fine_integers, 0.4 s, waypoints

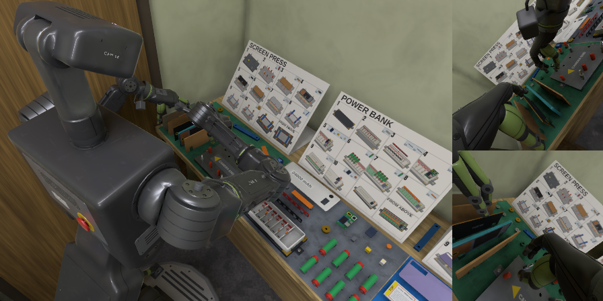R 489 73 81, 3 2 -100, 100 9 4, 30, tips 15 24 124, 24 69 125, 6 70 125, -10 40 63, -21 40 57. L 446 242 120, 16 -4 -99, -81 56 -15, 96, tips 15 12 123, 23 -106 124, 6 -106 125, -10 -40 66, -21 -39 60. Base. Camera -160 -441 862, 56 41 -72, 60 -80 1
48917,7344,8138,21157,23054,580,3036,1488,2418,12428,2368,6929,12543,590,6981,12526,-999,4032,6265,-2138,3966,5727,44561,24226,12018,-14030,26722,-1713,9600,1510,1230,12299,2319,-10554,12428,612,-10617,12530,-1002,-4011,6607,-2137,-3892,5999,0,0,0

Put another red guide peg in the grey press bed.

55980,4630,7754,21196,23140,119,3042,1489,2411,12430,2371,6903,12544,589,6968,12530,-999,4031,6503,-2130,3959,5864,44584,24215,12012,-14031,26725,-1708,9600,1504,1200,12308,2259,-10565,12424,618,-10618,12530,-1007,-4024,6597,-2108,-3893,5995,4,-1,-2
